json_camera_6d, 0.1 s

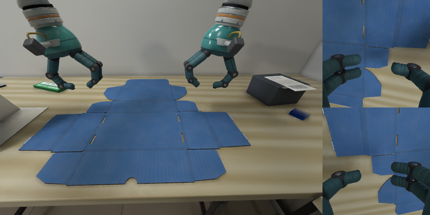R 123 -60 361, -16 82 55, -99 -12 -10, 44, tips 0 -31 129, 12 29 130, -12 29 130. L -221 -56 358, 16 82 56, -99 14 8, 44, tips 0 31 130, 12 -30 130, -12 -30 130. Base. Head 0 34. Camera 1046, 0 -82 -57
{"right": {"position": [0.123, -0.060, 0.361], "rotation": [0.018, 0.564, -0.826, -0.987, -0.122, -0.104], "gripper": 0.044, "thumb": [0.000, -0.031, 0.129], "index": [0.012, 0.029, 0.130], "middle": [-0.012, 0.029, 0.130]}, "left": {"position": [-0.221, -0.056, 0.358], "rotation": [0.017, 0.560, -0.828, -0.987, 0.142, 0.076], "gripper": 0.044, "thumb": [0.000, 0.031, 0.130], "index": [0.012, -0.030, 0.130], "middle": [-0.012, -0.030, 0.130]}, "base": [0.000, 0.000, 0.000], "head": [0.001, 0.601]}

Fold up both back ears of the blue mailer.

{"right": {"position": [0.112, -0.042, 0.399], "rotation": [0.018, 0.572, -0.820, -0.984, -0.135, -0.115], "gripper": 0.044, "thumb": [0.000, -0.032, 0.130], "index": [0.012, 0.030, 0.130], "middle": [-0.012, 0.030, 0.130]}, "left": {"position": [-0.220, -0.038, 0.395], "rotation": [0.019, 0.567, -0.824, -0.985, 0.152, 0.082], "gripper": 0.044, "thumb": [0.000, 0.031, 0.129], "index": [0.012, -0.030, 0.131], "middle": [-0.012, -0.030, 0.130]}, "base": [0.000, 0.000, 0.000], "head": [0.004, 0.601]}
